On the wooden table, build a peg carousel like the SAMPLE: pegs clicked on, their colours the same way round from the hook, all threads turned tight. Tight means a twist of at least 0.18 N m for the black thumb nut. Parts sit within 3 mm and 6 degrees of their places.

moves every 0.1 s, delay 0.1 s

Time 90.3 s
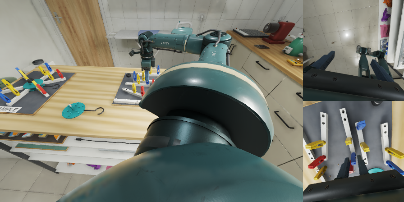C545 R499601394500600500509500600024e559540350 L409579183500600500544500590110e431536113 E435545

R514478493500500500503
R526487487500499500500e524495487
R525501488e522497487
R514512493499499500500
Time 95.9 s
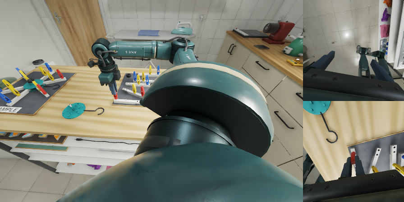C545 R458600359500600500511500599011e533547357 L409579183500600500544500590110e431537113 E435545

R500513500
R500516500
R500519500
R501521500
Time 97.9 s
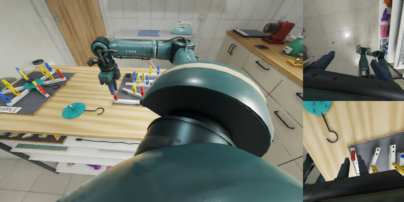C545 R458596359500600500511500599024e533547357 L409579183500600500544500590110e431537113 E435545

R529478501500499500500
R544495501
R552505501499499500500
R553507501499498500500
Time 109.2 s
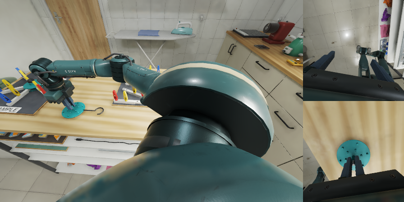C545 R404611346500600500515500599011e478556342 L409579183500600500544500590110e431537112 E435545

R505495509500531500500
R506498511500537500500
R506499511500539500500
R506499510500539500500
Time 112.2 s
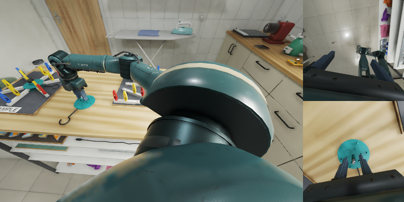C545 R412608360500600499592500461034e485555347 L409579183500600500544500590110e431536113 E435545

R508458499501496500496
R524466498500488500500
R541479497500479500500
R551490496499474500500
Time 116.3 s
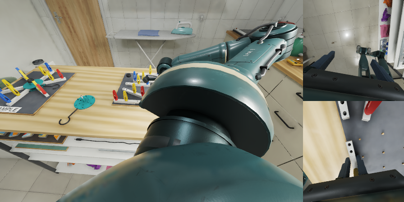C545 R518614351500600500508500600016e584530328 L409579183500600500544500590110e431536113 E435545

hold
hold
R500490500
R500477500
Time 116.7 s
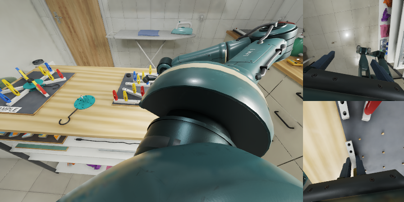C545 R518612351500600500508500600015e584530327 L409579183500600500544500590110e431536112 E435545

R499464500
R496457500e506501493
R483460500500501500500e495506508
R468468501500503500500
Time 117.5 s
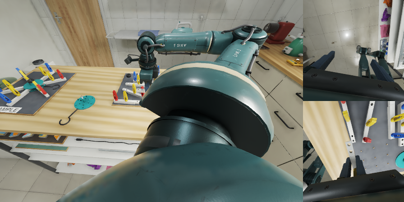C545 R495591352500600500515500599015e569535343 L409579183500600500544500590110e431537112 E435545

R446500501500505500500
R446500501500504500500
R446499501501504500500
R446499501501504501500
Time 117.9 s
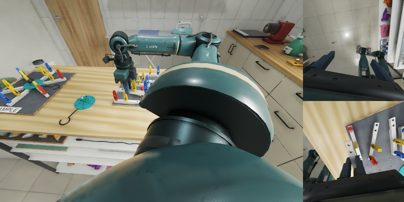C545 R475591353501600499521500598015e552542353 L409579183500600500544500590110e431537112 E435545

R446499501500505501500
R446500501500505500500e445509506
R446500501501504500500
R447500502501504501500
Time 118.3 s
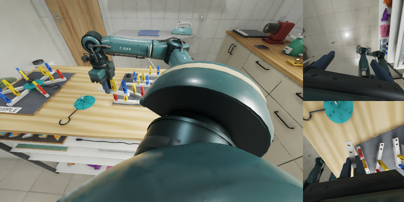C545 R452591353501600500528500596015e528548358 L409579183500600500544500590110e431537112 E435545

R448506501500504501500
R453515501500504500500
R468529501501503500500
R484540501
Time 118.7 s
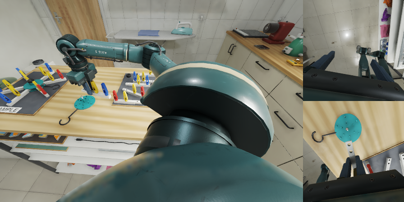C545 R431596354501600499533500594015e506551356 L410579183500600500544500590110e431537113 E435545

R496538501
R500527501500500501500
R500514501
R500505501
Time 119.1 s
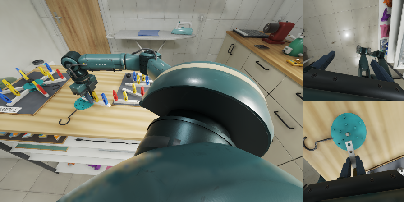C545 R428610354500600500534500594015e503556354 L409579183500600500544500590110e431537112 E435545

hold
hold
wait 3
R502505500
R503510500
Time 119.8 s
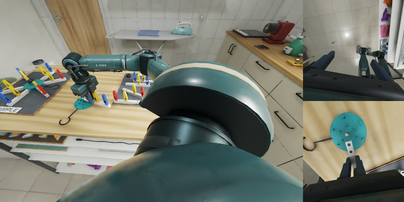C545 R428610354500600500534500594015e503556354 L409579183500600500544500590110e431537113 E435545

R503512500
R501510500
R500510500
R500509500
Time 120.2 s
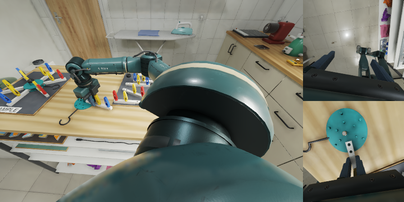C545 R429615354500600500534500594015e504558354 L409579183500600500544500590110e431537113 E435545

R500506500
hold
hold
R500502500500500500513
hold
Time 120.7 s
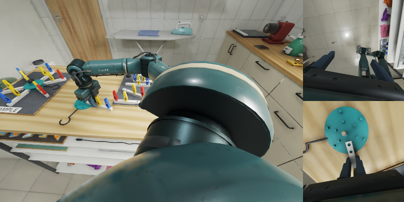C545 R429617354500600500534500594015e504559354 L409579183500600500544500590110e431537113 E435545

hold
hold
R500498500
R500489500
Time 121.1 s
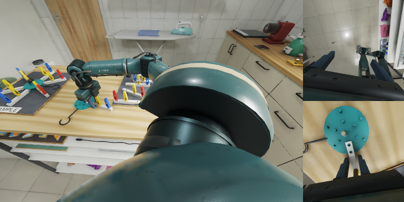C545 R429617354500600500534500594028e504559354 L409579183500600500544500590110e431537113 E435545

R500477500
R500463500
R501455500500500500503
R508452502
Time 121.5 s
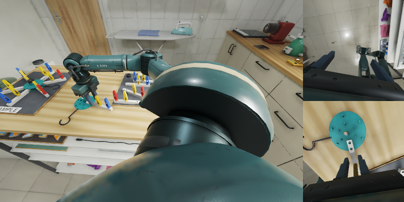C545 R429608354500600500534500594028e504556354 L409579183500600500544500590110e431537113 E435545

R519456504500501500500
R534471508500502500500
R547488511499502499500
R554499512499502499500
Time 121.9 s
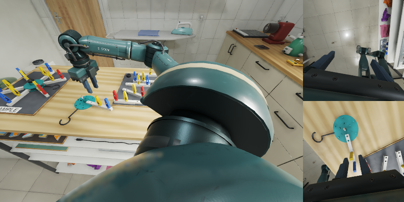C545 R437590356499600501535499594031e511549357 L409579183500600500544500590110e431537113 E435545

R553501512500502500500
R554502512500502500500
R554502512499503500500
R554502512
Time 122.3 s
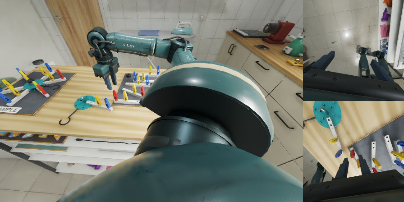C545 R463590362500600500539500592031e540545356 L409579183500600500544500590110e431537113 E435545

R554501513500502499500
R554501513500502499500
R554502512500503499500e548485478
R553502512500503500500e544488475
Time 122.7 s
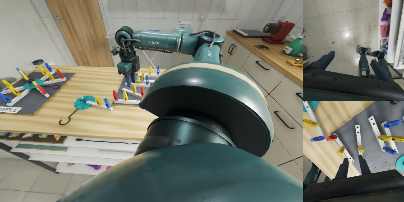C545 R483591366500600500541500591031e556540351 L409579183500600500544500590110e431537112 E435545

R552501512500502500500e540488473
R552501512500502500500
R549501511500502499500
R538501509
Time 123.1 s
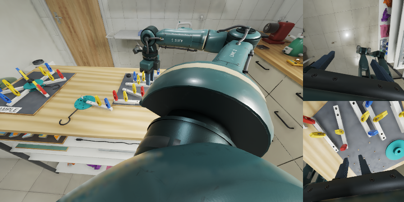C545 R509591371500600500545500589031e577533336 L409579183500600500544500590110e431537113 E435545

R527501507500501500500
R514500504500501500500
R505500501
R500500500
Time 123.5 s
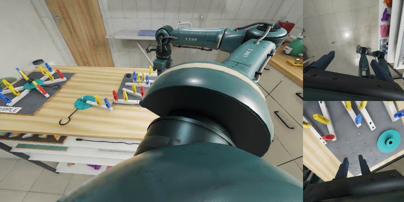C545 R518591374500600500546500589031e581531332 L409579183500600500544500590110e431537113 E435545

hold
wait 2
B503501500
B513505500
B528511500
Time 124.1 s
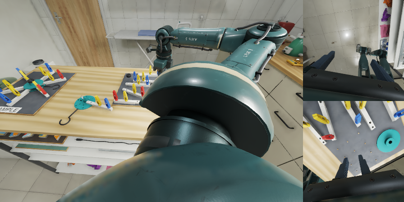C545 R518591374500600500546500589031e579531332 L409579183499600500544500590110e429537113 E435545

B541516500
B550519500
B555520500
B555520500
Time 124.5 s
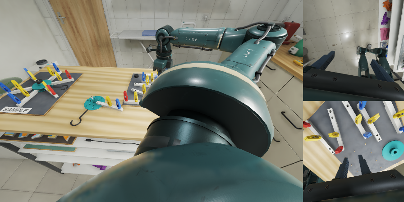C545 R518591374500600500546500589031e577531333 L409579183500600500544500590110e428537113 E435545

B551519500
B542516500
B531512500
B517506500
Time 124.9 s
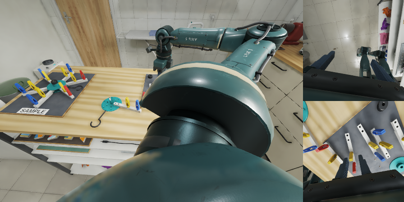C545 R518591373500600500546500589031e581531332 L410579183500600500544500590110e432537113 E435545

hold
hold
hold
hold
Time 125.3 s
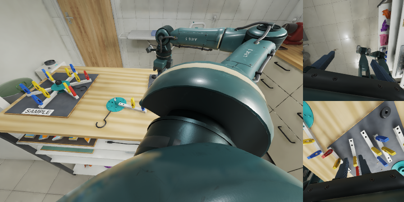C545 R518591373500600500546500589031e580531332 L409579183500600500544500590110e431537112 E435545

hold
hold
hold
R502496499
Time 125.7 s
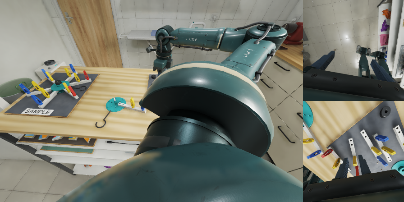C545 R518591373500600500546500589031e580531332 L409579183500600500544500590110e431537113 E435545

R503495498
R503502498
R502511499500501500500
R501511500
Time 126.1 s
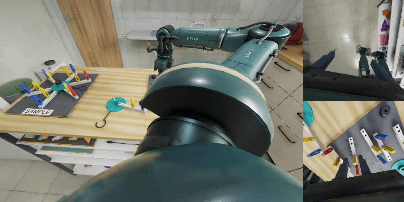C545 R519591373500600500546500589031e581531331 L409579183500600500544500590110e431537113 E435545

hold
R500501500
hold
hold
R498510500
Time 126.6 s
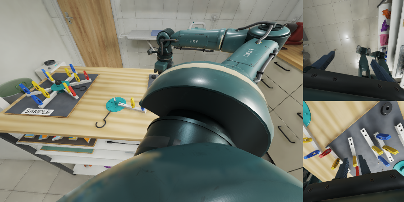C545 R519593373500600500547500588031e581531331 L409579183500600500544500590110e431537113 E435545

R496520500
R497527500
R499529500
R500528500
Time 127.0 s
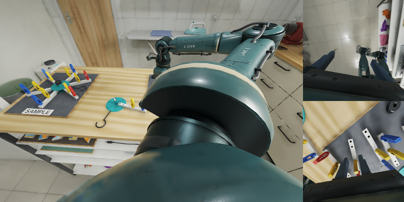C545 R518604373500600500547500588031e579531333 L409579183500600500544500590110e431537112 E435545

R500524500e497504504
R500520500e497505504
R500516500
R500510500
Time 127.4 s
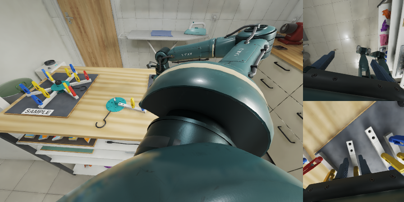C545 R518613373500600500547500588031e578533335 L409579183500600500544500590110e431537112 E435545

hold
hold
R500499500500500500469
hold
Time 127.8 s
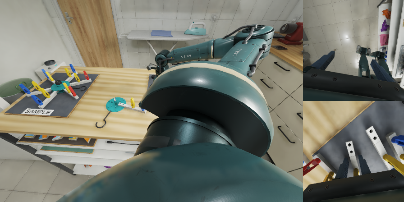C545 R518614373500600500547500588030e578533335 L409579183500600500544500590110e431537112 E435545

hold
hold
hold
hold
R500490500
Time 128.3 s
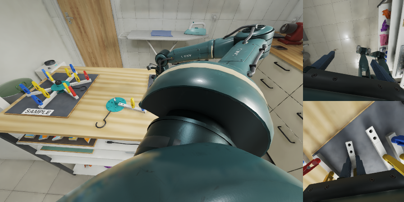C545 R518614373500600500547500588015e578533335 L409579183500600500544500590110e431537112 E435545

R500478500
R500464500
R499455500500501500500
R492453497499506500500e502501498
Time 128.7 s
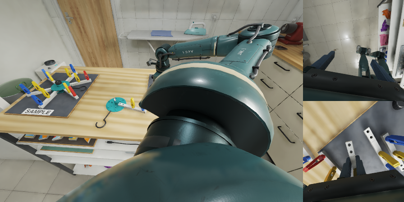C545 R518605373500600500547500588015e579531333 L409579183500600500544500590110e431537112 E435545

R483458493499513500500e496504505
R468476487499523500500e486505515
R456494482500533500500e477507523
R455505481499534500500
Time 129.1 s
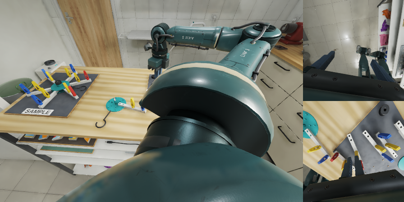C545 R508588369500600500568500573000e574533338 L409579183500600500544500590110e431536113 E435545

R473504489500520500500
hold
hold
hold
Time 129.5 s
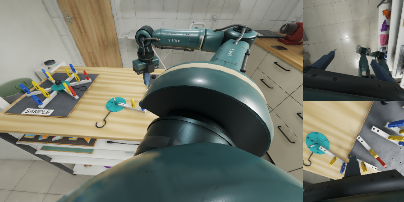C545 R499590365500600501584499554000e570535342 L409579183500600500544500590110e431537113 E435545

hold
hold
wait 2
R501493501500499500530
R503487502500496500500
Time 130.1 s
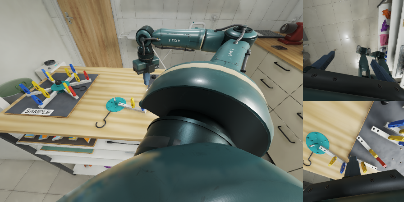C545 R499590365500600500584500555000e570534342 L409579183500600500544500590110e431537113 E435545

R506491505500491500500
R510500509500486500500
R512504511500484500500
R513504511500483500500
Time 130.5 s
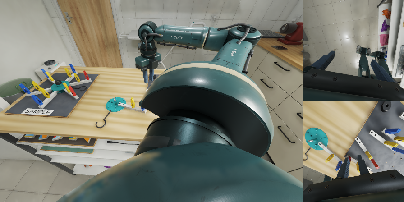C545 R503587369500600500572500569030e572534340 L409579183500600500544500590110e431537112 E435545

R512504510500482499500
R512505511500482499500
R512505511500483500500
R511505509500485500500
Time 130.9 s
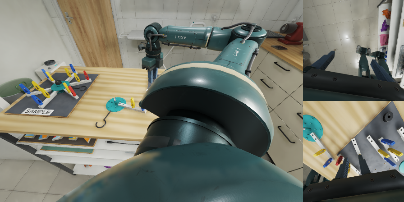C545 R508589373500600500552500585030e574533338 L409579183500600500544500590110e431537112 E435545

R508509506500490500500
R504513504500495500500
R501510501
R500504500501499500500
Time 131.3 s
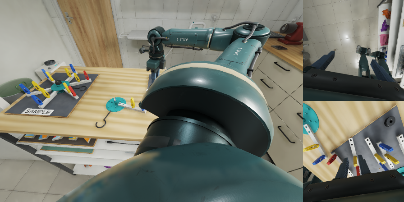C545 R510593375500600499543500590030e575532338 L409579183500600500544500590110e431537113 E435545

hold
hold
hold
R500510500
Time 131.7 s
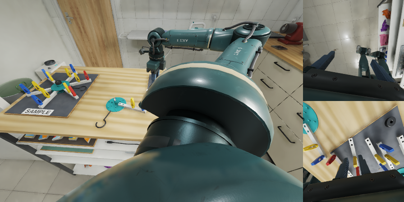C545 R510593375500600500543500590030e575532338 L409579183500600500544500590110e431537112 E435545

R499520500e497504503
R499528500e496505504
R500530500
R500528499500499500500
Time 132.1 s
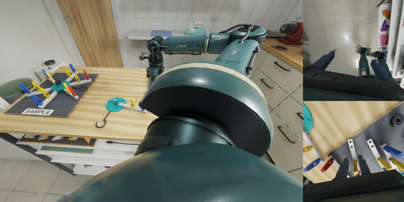C545 R510603375500600500543500590030e574533339 L409579183500600500544500590110e431537112 E435545

R500524500
R500520500
R500516500
R500509500
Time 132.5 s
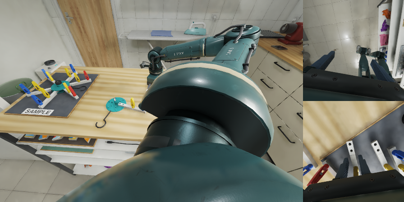C545 R510613375500600500542500591030e572534341 L409579183500600500544500590110e431537112 E435545

hold
hold
R500499500500500500470
hold
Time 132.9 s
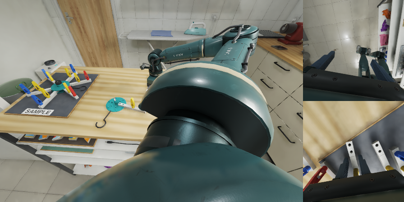C545 R510614375500600500542500591029e572534341 L409579183500600500544500590110e431537113 E435545

hold
hold
R500500500
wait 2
R500490500
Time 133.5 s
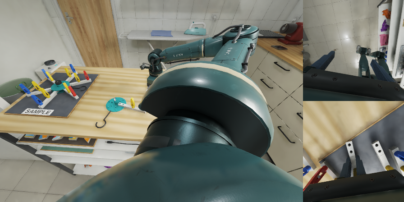C545 R510614375500600500542500591015e572534341 L409579183500600500544500590110e431537113 E435545

R500477500
R500464500
R499456499500501500500e507500494
R493453496499507500500e503502498
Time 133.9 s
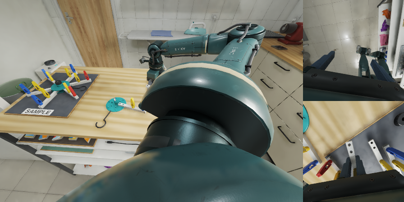C545 R510603375500600500542499591015e574533339 L409579183500600500544500590110e431537113 E435545

R485457493499514500500e495505505
R472475487499524500500
R461494481500533500500
R456505478500537500500
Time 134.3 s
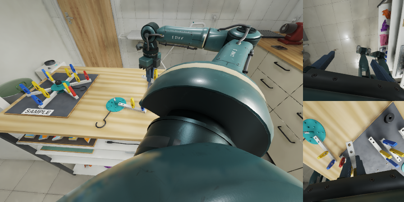C545 R499589369500600500570500572015e569535343 L409579183500600500544500590110e431537113 E435545

R456508479499538500500
R456509479499539501500
R456509479499538501500
R456509479500538500500
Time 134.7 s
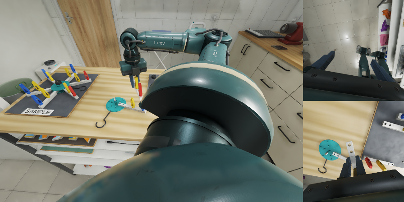C545 R483592362500600500595500530015e558539350 L409579183500600500544500590110e431537112 E435545

R456509479500539500500
R456509479499539500500
R457508479499538501500
R457508478500538501500e454512505
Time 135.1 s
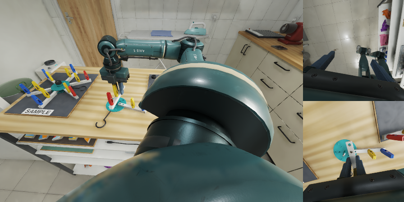C545 R464596353500600499597500475015e540546356 L409579183500600500544500590110e431537113 E435545

R457510479500538500500e456510503
R462519482500533500500
R471528486499526501500
R484529492499516501500
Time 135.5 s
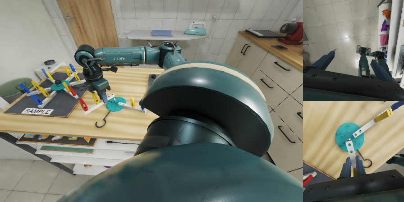C545 R445603344500600500569500428015e519553357 L410579183500600500544500590110e431536113 E435545

R494523497
R498513499
R500505500500500500500
hold
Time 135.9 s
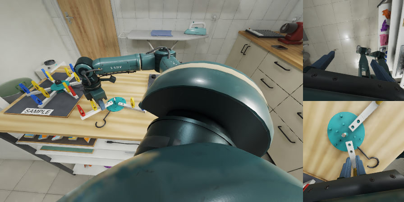C545 R443610343500600500565500424015e517555357 L409579183500600500544500590110e431536113 E435545

hold
R500500500
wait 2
R498505502
R496511504500501500500
